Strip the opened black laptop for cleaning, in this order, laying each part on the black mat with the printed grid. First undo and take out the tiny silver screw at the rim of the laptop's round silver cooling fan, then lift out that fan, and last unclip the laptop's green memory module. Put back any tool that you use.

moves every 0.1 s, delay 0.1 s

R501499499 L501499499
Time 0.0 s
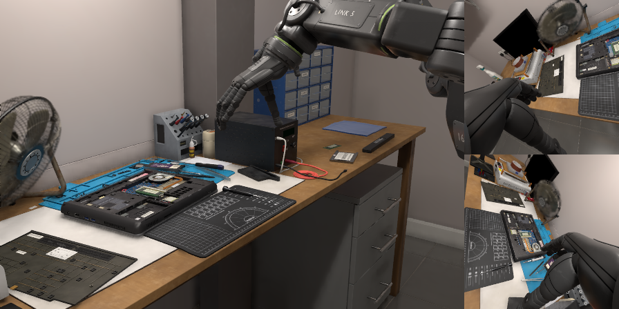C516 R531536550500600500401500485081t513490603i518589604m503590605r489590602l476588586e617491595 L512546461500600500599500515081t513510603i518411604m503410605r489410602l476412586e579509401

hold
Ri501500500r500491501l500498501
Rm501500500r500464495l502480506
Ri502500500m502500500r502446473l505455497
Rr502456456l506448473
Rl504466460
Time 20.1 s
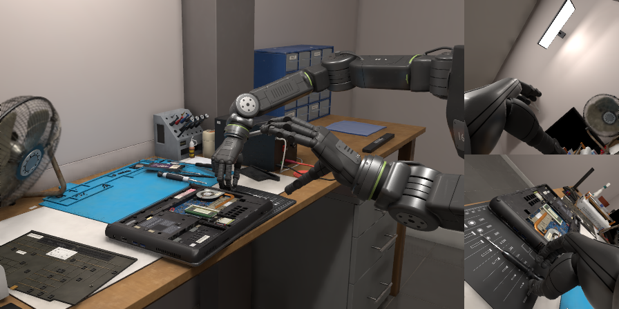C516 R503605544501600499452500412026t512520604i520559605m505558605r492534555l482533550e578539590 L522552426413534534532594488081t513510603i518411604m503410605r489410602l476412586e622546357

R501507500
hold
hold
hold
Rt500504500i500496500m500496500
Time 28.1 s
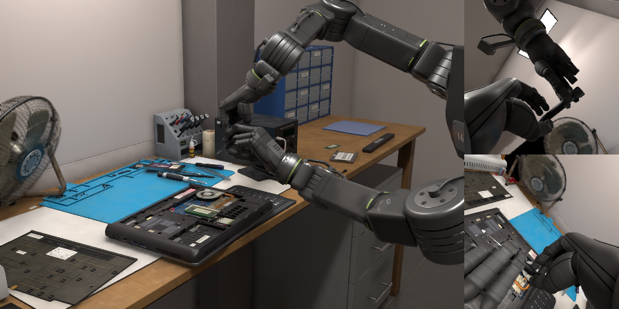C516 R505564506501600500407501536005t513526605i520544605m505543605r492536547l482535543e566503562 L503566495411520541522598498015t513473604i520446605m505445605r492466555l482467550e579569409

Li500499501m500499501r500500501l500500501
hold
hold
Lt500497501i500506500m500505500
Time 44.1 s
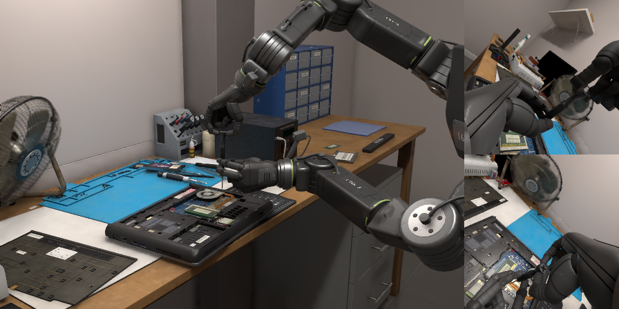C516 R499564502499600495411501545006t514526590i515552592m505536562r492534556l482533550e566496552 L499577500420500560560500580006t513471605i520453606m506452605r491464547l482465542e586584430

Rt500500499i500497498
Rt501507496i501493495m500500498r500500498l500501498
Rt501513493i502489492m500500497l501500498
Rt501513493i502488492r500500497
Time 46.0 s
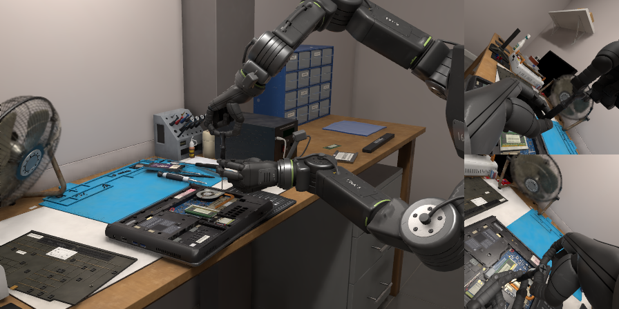C516 R499564502499600495411501545004t514527590i515549592m505538553r492535548l482535543e566497552 L499577500420500560560500580006t512471604i519453605m505452605r491464547l482465542e586585430

R502516499e499518499 L501516499e500517500
R501522500e500524499 L501522499e499523500
R501521500e500523499 L501520500e499522501
R501514500e500517499 L501514500e499515501
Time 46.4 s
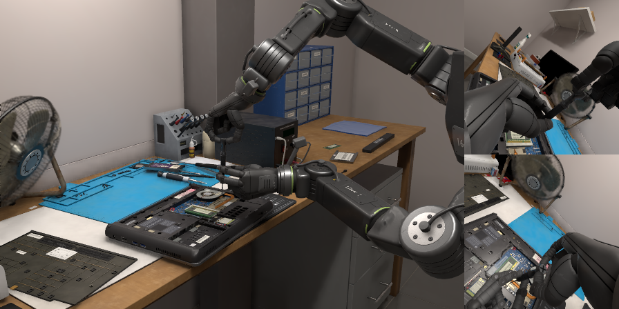C516 R499569502499600495411501545004t514527590i515549592m505538553r491536547l482535543e565501551 L500582500420500560560500580006t512471604i519453605m505452605r491464547l482465542e586589430

hold
hold
L501499499
R501500499 Li499508497
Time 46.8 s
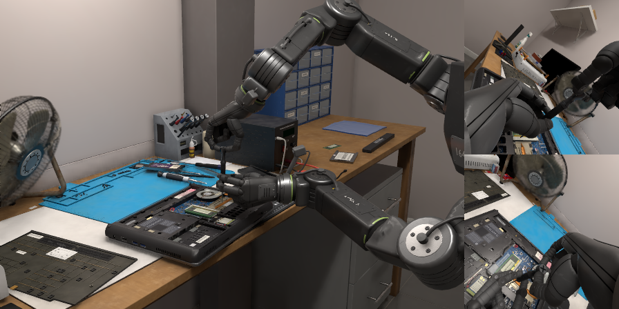C516 R499572502499600495411501545004t514527590i515549592m505538553r491536547l482535543e566505552 L500586500420500560560500580006t512471604i519453605m505452605r491464547l482465542e586593430

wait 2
Lt501490497i499505498m500504499
Lt500498500i500501500m500501500
Lt500501500i500499500m500499500
Lt500501500i500499500m500499500
Lt500501500i500498500m500498500
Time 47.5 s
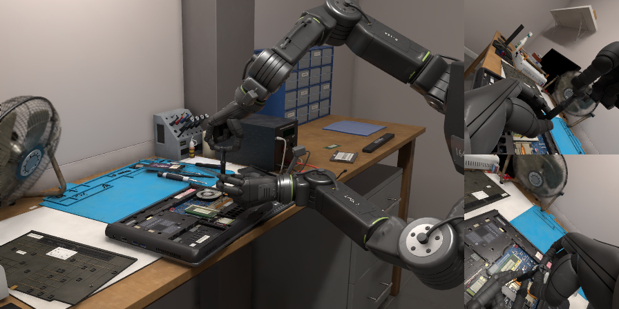C516 R499572502499600495411501545004t514527590i515549592m505538553r491536547l482535543e566505551 L499586500420500560560500580009t512473605i520452606m505451605r491464547l482465542e586593430

Lt500502500i500497500m500497500
Lt501506500i500492500m500493500r500500501l500500501
Li500492500r501503503l500501502
Lm500495500r500502505l501502505
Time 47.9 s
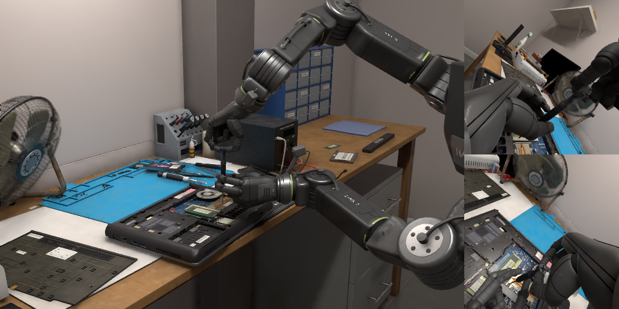C516 R499572502499600495411501545004t514527590i515549592m505538553r491536547l482535543e566505551 L499586500420500560560500580017t512476605i520447606m505446605r491464547l482465543e586593430

Lr500501503l500501503
Lr500500502l500501502
Lr500499503l500500501
hold
Lt500499500r500499503l501500501
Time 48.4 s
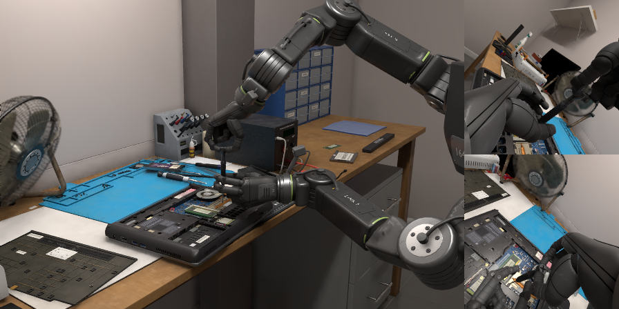C516 R499572502499600495411501545004t514527590i515549592m505538553r491536547l482535543e566505551 L499586500420500560560500580024t513479605i520443606m505443605r492466552l482467547e586593430

Lr500500502l500500501
Ll500500501
R500499500500501500500 L500499501500501500500r500501501l500500501
R497500504500504500500 L496499504500504500500l500500501
R492501509500508500500 L491498509500509500500l501500501
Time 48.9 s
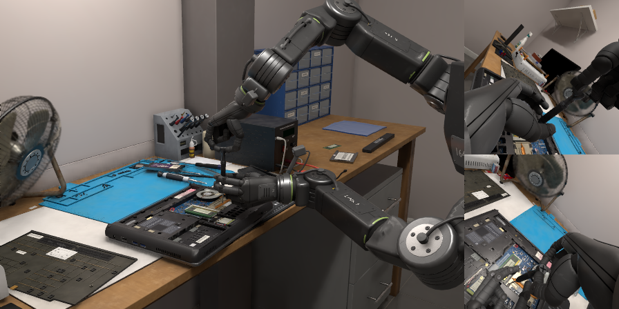C516 R499572502499600495411501545004t514527590i515549592m505538553r491536547l482535543e566505551 L499586500420500560560500580023t513478605i520443606m505443605r492466555l482467548e586593430

R487502516501514499500 L485498514500514500500l501500501e496494502
R482502521501518499500 L480497518500519500500e495493504
R479503524501521498500 L477496521500522500500l500500501e493491507
R477504525501522498500 L475496522500524500500e491488511
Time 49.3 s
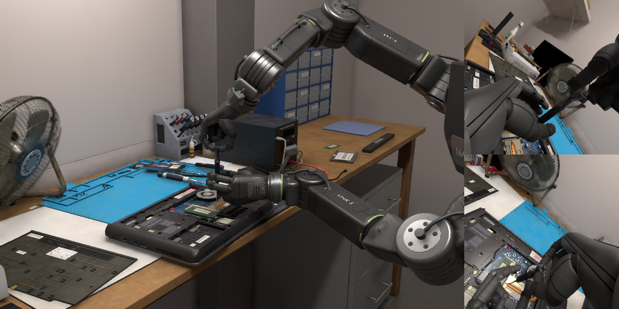C516 R495573507499600496417502556004t514527590i515549592m505538553r491536547l482535543e564506550 L495585505429500570570500571023t513478605i520443606m505443605r492466555l482467549e585591431

R478503525501522499500 L476496523500523500500e491486516
R479503523501521499500 L478497521500522500500e492485520
R483502520501517499500 L482497518500519500500e493486522
R487501516501514500500 L485497514500515500500e494487522
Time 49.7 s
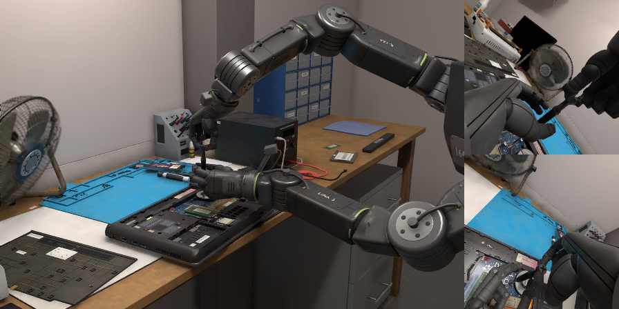C516 R487575515501600496434504575004t514527590i515549592m505538553r491536547l482535543e561511545 L487584513449499586586500551023t513478605i520443606m505443605r492466555l482467550e582587435

R491501511501510500500 L490498510500511500500e496489519
R495500507501507500500 L494498507500507500500e497491515
R498500504 Le499495509
R500499501
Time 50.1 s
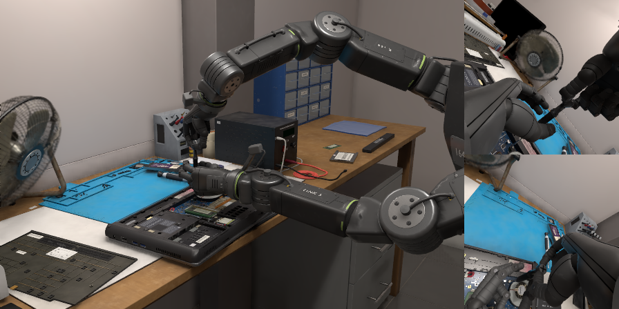C516 R483575520501600497445504584004t514527590i515549592m505538553r491536547l482535543e559515542 L483584518462499593593500538023t513478605i520443606m505443605r492466555l482467550e580583441

hold
hold
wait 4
L502498498
hold
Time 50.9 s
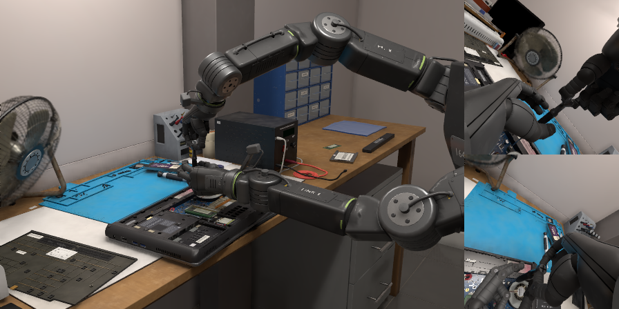C516 R482575520501600497446503584004t514527590i515549592m505538553r491536547l482535543e559515542 L482584518463499593593500537023t513478605i520443606m505443605r492466555l482467550e580583442

hold
L502498499
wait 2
R501499499501499501500
R501500499503499502500
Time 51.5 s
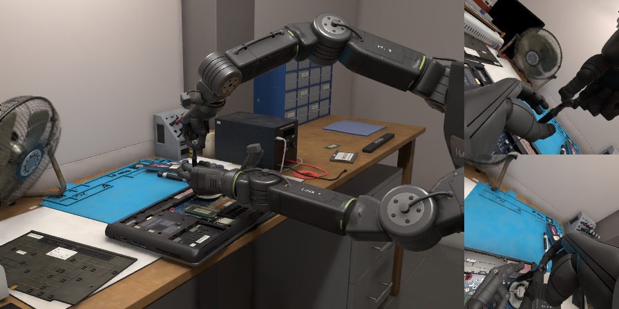C516 R482575520501600497446503584004t514527590i515549592m505538553r491536547l482535543e559515542 L482584518463499593593500537023t513478605i520443606m505443605r492466555l482467550e580583442

R501501499
hold
hold
R502500499
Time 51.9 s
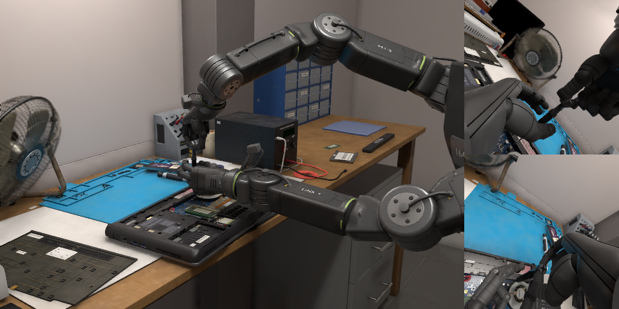C516 R482576520500600499445500584004t514527590i515549592m505538553r491536547l482535543e559515541 L482584518463499593593500537023t513478605i520443606m505443605r492466555l482467550e580583442

hold
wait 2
R501499499500499500500
R501500499
hold
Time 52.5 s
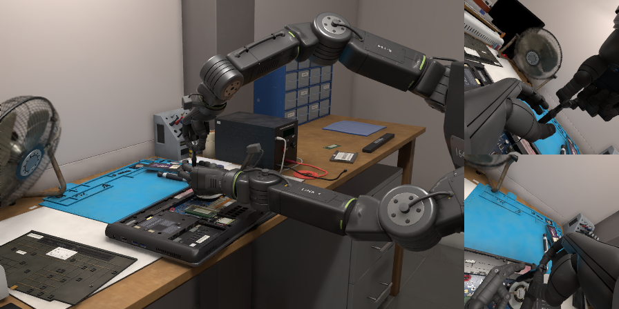C516 R482576520500600500445500583004t514527590i515549592m505538553r491536547l482535543e559515541 L482584518463499593593500537023t513478605i520443606m505443605r492466555l482467550e580583442

R501501500
R501502500
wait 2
R501499499
R501497499
R502496499
hold
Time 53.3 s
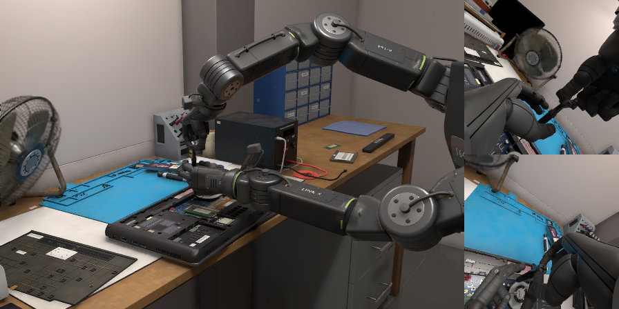C516 R482576520500600500445500583004t515527590i515549592m505538553r491536547l482535543e559515541 L482584518463499593593500537023t513478605i520443606m505443605r492466555l482467550e580583442

R502498499
R502500499
hold
hold
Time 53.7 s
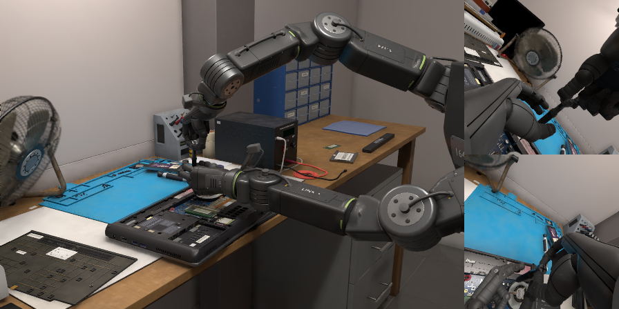C516 R482576520500600499445500583004t515527590i515549592m505538553r491536547l482535543e559515542 L482584518463499593593500537023t513478605i520443606m505443605r492466555l482467550e580583442

hold
hold
R501500499
R501501499
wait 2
R502502500
R501503500
R501504500
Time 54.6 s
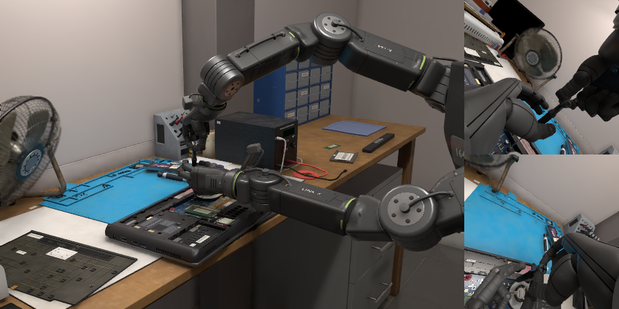C516 R482576520500600500445500583004t515527590i515549592m505538553r491536547l482535543e559515542 L483584518463499593593500537023t513478605i520443606m505443605r492466555l482467550e580583442

R501505499500498499500
R501505499500489499500
R501505499500479499500t503514493r500501500e504496516
R500504500500471500500e507494524
R500502500500467500500e507499530
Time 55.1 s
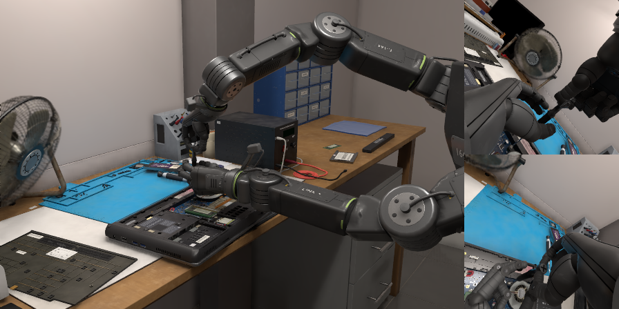C516 R482577520500600500437501577003t515527589i515548590m505538553r491536547l482535543e559515544 L483584518463499593593500537023t513478605i520443606m505443605r492466555l482467550e580583442

R501501500500465500500e506507536
R500501499500465500500e505516538
R500501500500465500500
R500501500500467500500
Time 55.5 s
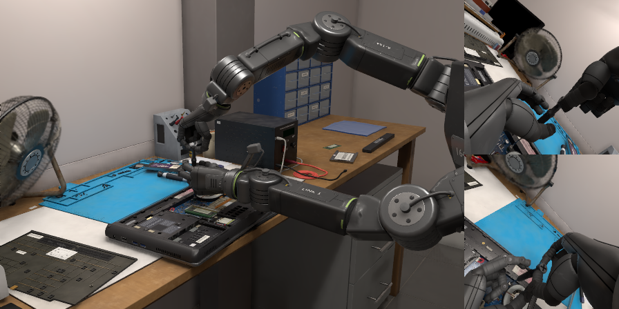C516 R482577520501600500412501548003t517527589i516548590m505538553r491536547l482535543e561515555 L483584518463499593593500537023t513478605i520443606m505443605r492466555l482467550e580583442

R501501500500476501500
hold
hold
hold
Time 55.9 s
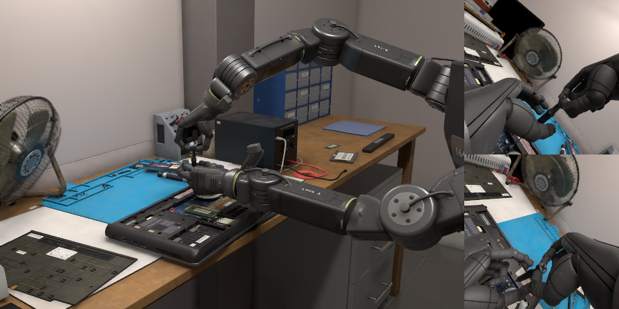C516 R482577520500600500402500521003t518527589i515548590m505538553r491536547l482535543e563518563 L483584518463499593593500537023t513478605i520443606m505443605r492466555l482467550e580583442

hold
R501502500
R501503500
R501504500500500499500
hold
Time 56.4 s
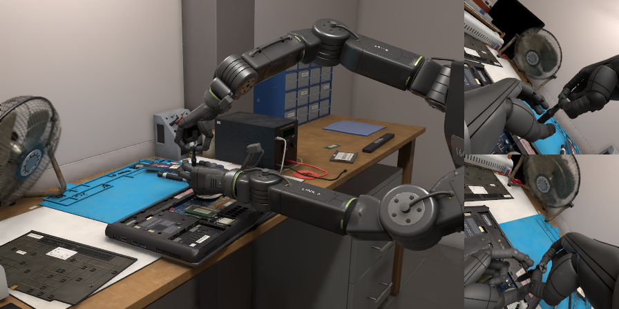C516 R482577520500600500402500520003t518527589i515548590m505538553r491536547l482535543e563518563 L483583518463499593593500537023t513478605i520443606m505443605r492466555l482467550e580583442

hold
R501504500t499514494
hold
hold
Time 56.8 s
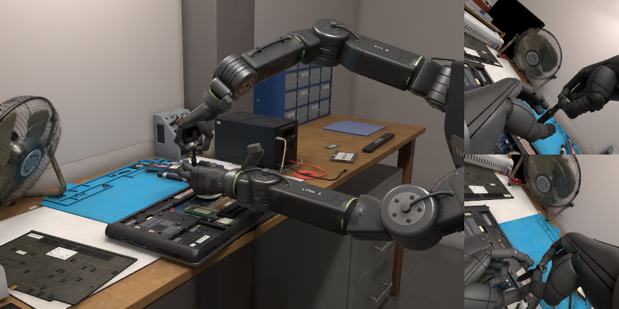C516 R482577520500600500402500520003t518527589i516548590m505538553r491536547l482535543e563519563 L483583518463499593593500537023t513478605i520443606m505443605r492466555l482467550e580583442

hold
R501505499500499500500
R501505499500492500500
R501504499500484500500t498513495
R500504500500478500500
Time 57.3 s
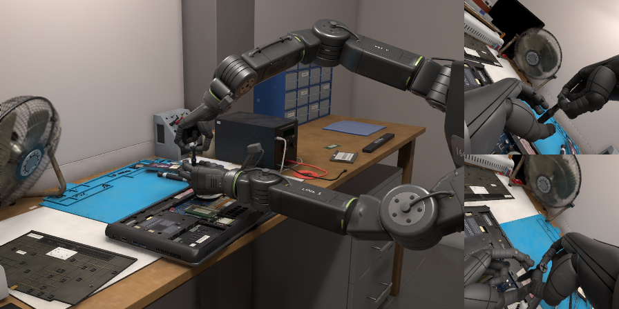C516 R482577520500600499402500518003t517527589i516548590m505538553r491536547l482535543e563519563 L483583518463499593593500537023t513478605i520443606m505443605r492466555l482467550e580583442

R500504500500475500500
R500504500501474500500e502509510
R501504499501476500500
R501504500500483500500
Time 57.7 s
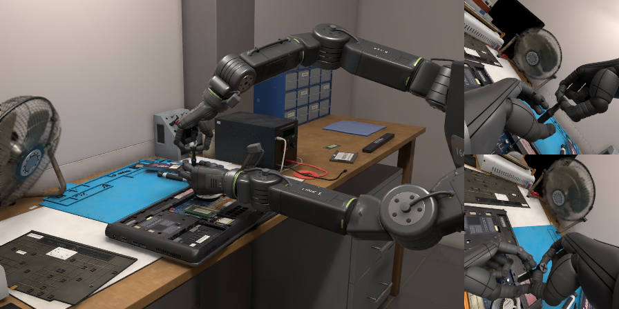C516 R481577520500600500400500492003t517527589i516548590m505538553r491536547l482535543e564521567 L483583518463499593593500537023t513478605i520443606m505443605r492466555l482467550e580583442

R501504500500490500500
hold
hold
hold
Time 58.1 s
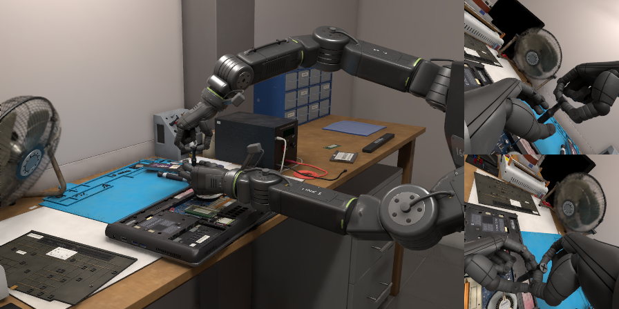C516 R481577519500600500403500477003t517527589i516548590m505538553r491536547l482535543e565523569 L483583518463499593593500537023t513478605i520443606m505443605r492466555l482467550e580583442

hold
R500505501500488499500
R500505501500476499500
R499505501500466500500
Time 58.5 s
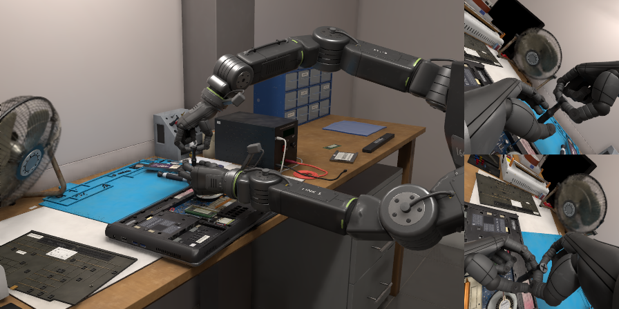C516 R481577519500600500404500474003t517527589i516548590m505538553r491536547l482535543e565523569 L483583518463499593593500537023t513478605i520443606m505443605r492466555l482467550e580583442

R499504501500462500500
R499504501500461500500
R499504501500461500500
R500505500500461500500
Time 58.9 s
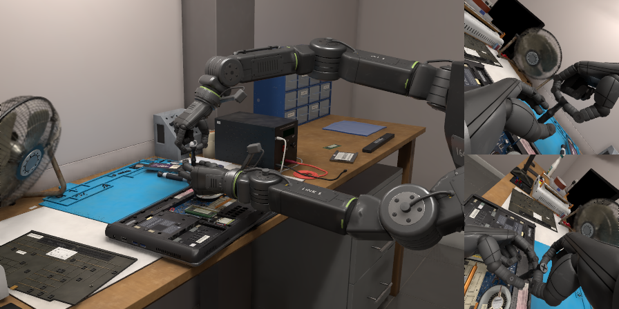C516 R481577520501600500425501434003t517527589i516548590m505538553r491536547l482535543e562532569 L483583518463499593593500537023t513478605i520443606m505443605r492466555l482467550e580583442

R501505498500461500500
R502505498500461500500
R502504497500463500500
R502505498500473500500
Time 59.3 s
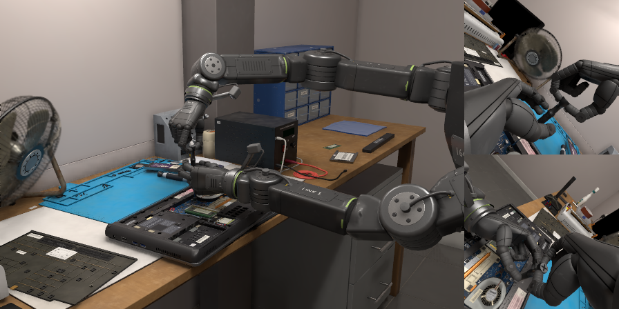C516 R480577520501600501455501411003t517527589i516548590m505538553r491536547l482535543e559536563 L483583518463499593593500537023t513478605i520443606m505443605r492466555l482467550e580583442

hold
R502504499500494500500
hold
hold
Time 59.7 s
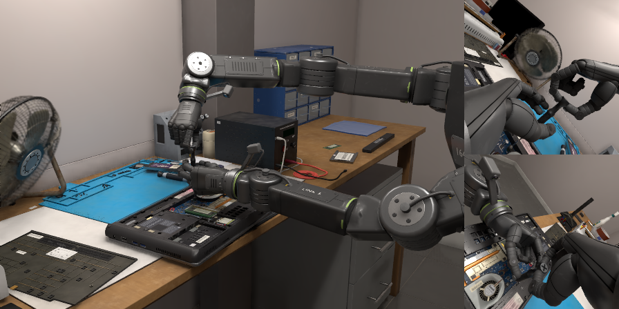C516 R480577519500600500476500403003t516527589i516548590m505538553r491536547l482535543e556538555 L483583518463499593593500537023t513478605i520443606m505443605r492466555l482467550e580583442

Rt498513494
R502503500
R502501500
R502499501501505500500e502496507
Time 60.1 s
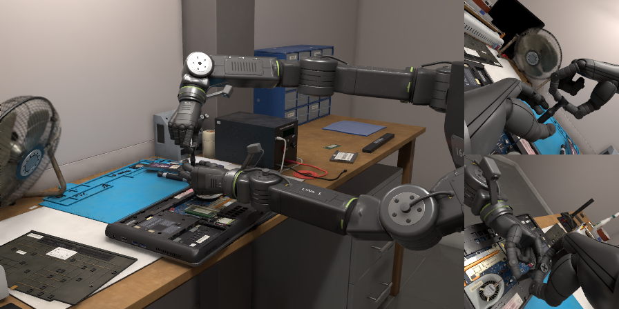C516 R480577519500600500476500403003t515527589i516548590m505538553r491536547l482535543e556538554 L483583518463499593593500537023t513478605i520443606m505443605r492466555l482467550e580583442

R502500502501516500500
R503500502500526500500
R504500502499531500500
R504500502499533500500
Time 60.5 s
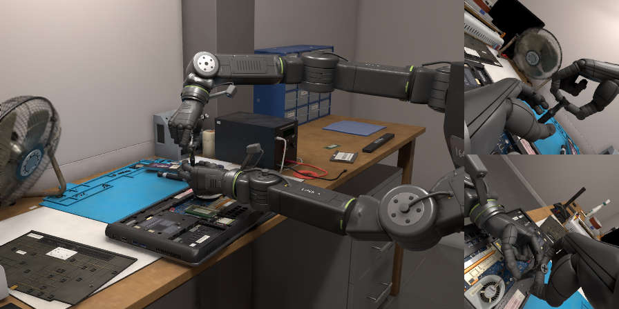C516 R480577520500600501459501409003t514527589i515548591m505538553r491536547l482535543e558536561 L482584518463499593593500537023t513478605i520443606m505443605r492466555l482467550e580583442

R503500501499534500500e514486523
R503500501500534501500
R503500501500534501500
R503500501500528501500
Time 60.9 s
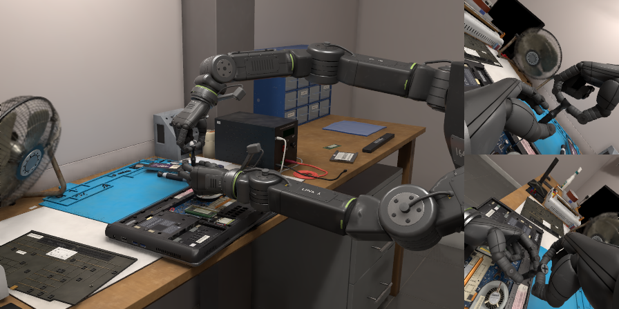C516 R481577520501600501427501431003t512528589i515548591m505538553r491536547l482535543e563532570 L482584518463499593593500537023t513478605i520443606m505443605r492466555l482467550e580583442

hold
R501500500500508500500t504514493
R501499499
hold
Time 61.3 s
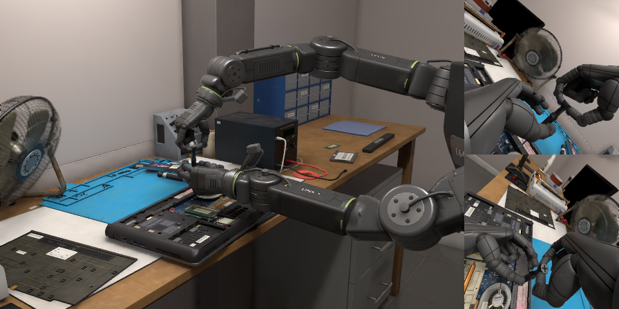C516 R481578521500600500415500447002t512528589i515548591m505538553r491536547l482535543e565528572 L482584518463499593593500537023t513478605i520443606m505443605r492466555l482467550e580583442

hold
R502496499
R501494499500502500500
R502494499499514500500e501489497
R502496499499528500500e501483494
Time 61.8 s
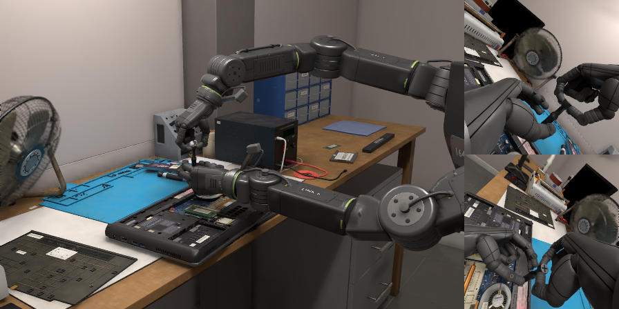C516 R481577521500600500414500449002t512528589i515548591m505538553r491536547l482535543e565527572 L482584518463499593593500537023t513478605i520443606m505443605r492466555l482467550e580583442

R502498498499538501500e501478490
R502498498499542501500
R502498498499543501500
R502498499499544501500e492491479
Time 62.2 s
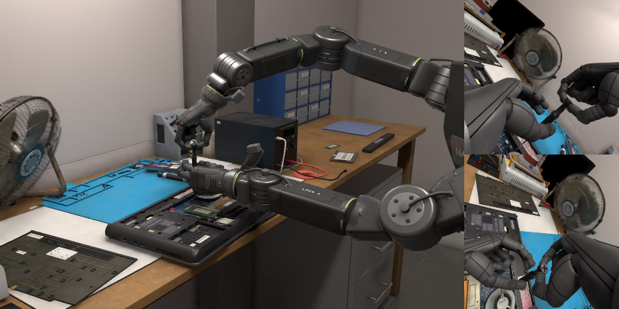C516 R482576521500600499402500482002t512528589i515548591m505538553r491536547l482535543e565521569 L482584518463499593593500537023t513478605i520443606m505443605r492466555l482467550e580583442

R502498499499544502500
R502499499499545502500
R502499499499545501500e488495466
R502499498499545501500t505514493i503488493
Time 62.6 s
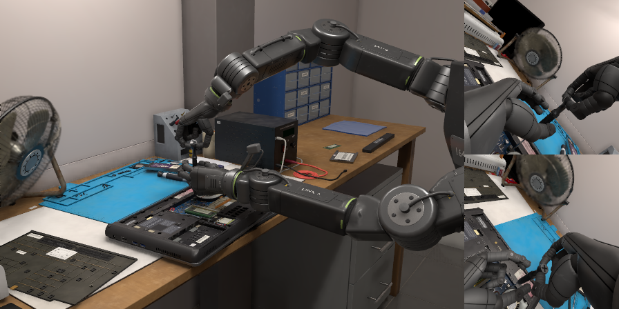C516 R482576521498600497405499531002t512528589i515548591m505538553r491536547l482535543e563518563 L482584518463499593593500537023t513478605i520443606m505443605r492466555l482467550e580583442

R503499498500544500500e487498457
R503500498500542500500e489497455
R503500498500530500500
R502500498e496497476
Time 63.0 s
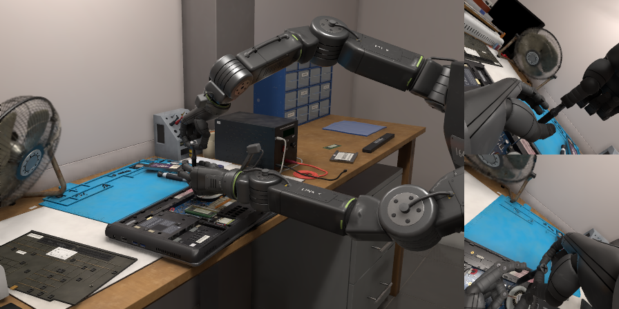C516 R482576520496600497432499573003t514528589i515548591m505538553r491536547l482535543e559517550 L482584518463499593593500537023t513478605i520443606m505443605r492466555l482467550e580583442

R502501499e498498487
hold
hold
hold
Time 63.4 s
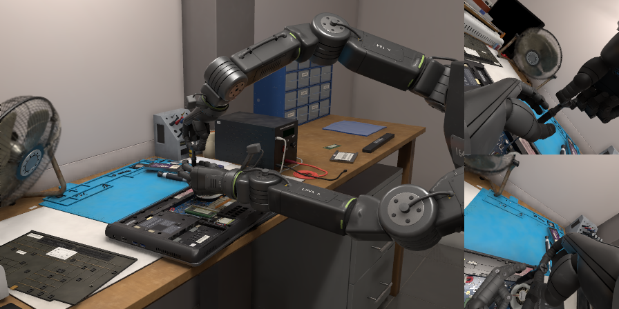C516 R482576520496600498443499582003t515528589i515548591m505538553r491536547l482535543e559515545 L482584518463499593593500537023t513478605i520443606m505443605r492466555l482467550e580583442

hold
R501498499502501500500
R501498499504501500500
R502499499
R502500499
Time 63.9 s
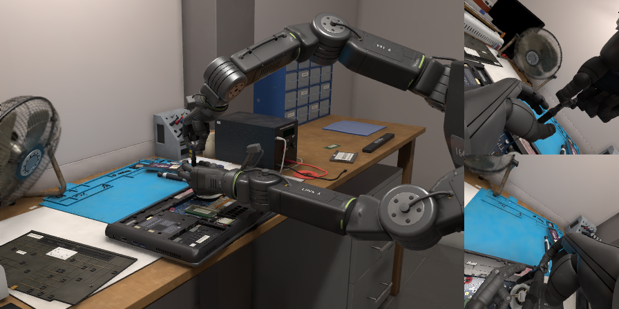C516 R482576520496600500444498582003t515528589i515548591m505538553r491536547l482535543e559515544 L482584518463499593593500537023t513478605i520443606m505443605r492466555l482467550e580583442

hold
R501500500
hold
hold
hold
